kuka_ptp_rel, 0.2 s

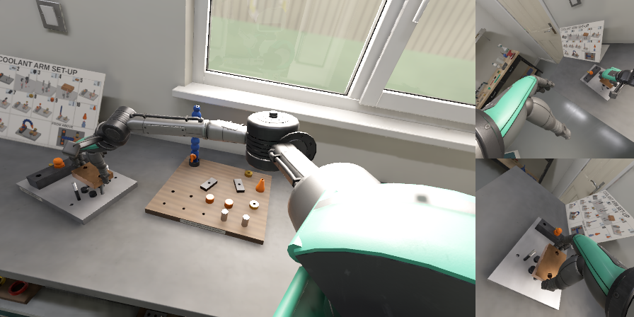R joints 95 47 -93 75 71 -41 23, 702 -245 84, 12 1 -99, 96 24 12, 74, tips 15 1 125, 24 90 126, 6 90 125, -10 43 56, -22 42 51. L joints 122 -4 -49 55 51 -112 45, 557 -39 488, 0 0 -100, -100 0 0, 96, tips 15 12 123, 21 -106 124, 4 -106 125, -13 -107 122, -28 -104 102. Torso joints 200. Base. Head -53 26. Camera 136 -74 488, 45 -72 -53, -79 -60 14

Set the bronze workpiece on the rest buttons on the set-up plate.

R: PTP_REL {A1 -0.09, A2 -0.04, A3 0.01, A4 -0.07, A5 -0.02, A6 0.08, A7 -0.01}
R: GRIP(59.4)
L: PTP_REL {A1 0.02, A2 -0.04, A3 -0.02, A4 -0.08, A5 -0.01, A6 0.03, A7 -0.02}
